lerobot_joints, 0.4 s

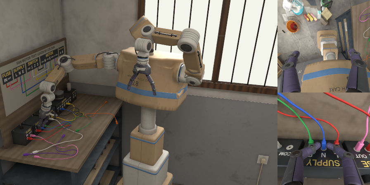R joints 77 72 -112 77 -53 -14 82, 318 -639 52, 7 -29 -96, 97 24 0, 13, tips 0 -16 144, 0 14 146. L joints 141 5 -91 99 -84 51 -84, 275 69 452, 0 0 -100, 0 -100 0, 126, tips 0 75 146, 0 -74 147. Torso joints 633. Base. Camera 1458 623 981, -83 -40 -38, -45 89 3
{"right_j1.pos": 77.2, "right_j2.pos": 72.2, "right_j3.pos": -112.3, "right_j4.pos": 77.0, "right_j5.pos": -53.0, "right_j6.pos": -13.7, "right_j7.pos": 82.5, "right_grip.pos": 10, "right_thumb_x.pos": 0.0, "right_thumb_y.pos": -16.0, "right_thumb_z.pos": 144.4, "right_index_x.pos": 0.0, "right_index_y.pos": 13.6, "right_index_z.pos": 145.5, "left_j1.pos": 141.3, "left_j2.pos": 5.1, "left_j3.pos": -91.0, "left_j4.pos": 98.8, "left_j5.pos": -84.3, "left_j6.pos": 50.8, "left_j7.pos": -83.9, "left_grip.pos": 100, "left_thumb_x.pos": 0.0, "left_thumb_y.pos": 74.6, "left_thumb_z.pos": 146.0, "left_index_x.pos": 0.0, "left_index_y.pos": -74.0, "left_index_z.pos": 146.6, "t1.pos": 632.6, "forward.pos": 0.0, "left.pos": 0.0, "turn_left.pos": 0.0}

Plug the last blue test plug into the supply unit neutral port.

{"right_j1.pos": 77.1, "right_j2.pos": 72.0, "right_j3.pos": -112.3, "right_j4.pos": 76.6, "right_j5.pos": -52.9, "right_j6.pos": -13.4, "right_j7.pos": 82.4, "right_grip.pos": 42, "right_thumb_x.pos": 0.0, "right_thumb_y.pos": -31.9, "right_thumb_z.pos": 146.4, "right_index_x.pos": 0.0, "right_index_y.pos": 39.0, "right_index_z.pos": 146.1, "left_j1.pos": 141.3, "left_j2.pos": 4.8, "left_j3.pos": -91.2, "left_j4.pos": 98.4, "left_j5.pos": -84.3, "left_j6.pos": 50.8, "left_j7.pos": -84.2, "left_grip.pos": 100, "left_thumb_x.pos": 0.0, "left_thumb_y.pos": 74.6, "left_thumb_z.pos": 146.0, "left_index_x.pos": 0.0, "left_index_y.pos": -74.0, "left_index_z.pos": 146.6, "t1.pos": 632.5, "forward.pos": 0.0, "left.pos": 0.0, "turn_left.pos": 0.0}
